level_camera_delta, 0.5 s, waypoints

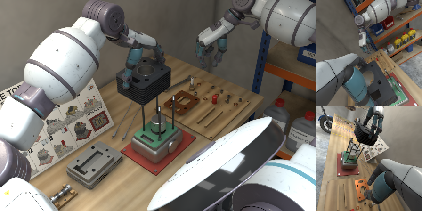R 178 742 1117, -1 100 1, -99 -1 -16, 8, tips 22 38 153, 23 78 155, 8 55 93. L -55 647 922, 0 100 -2, -64 -2 -76, 119, tips 22 16 150, 30 -136 149, 6 -136 151. Base. Camera 1786, -1 65 76, 100 1 0

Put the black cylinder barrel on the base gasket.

R500499498500500500499t500499500i499501500m500499500 L505509519501501500498t500472504i499520505m500512502 B500500500
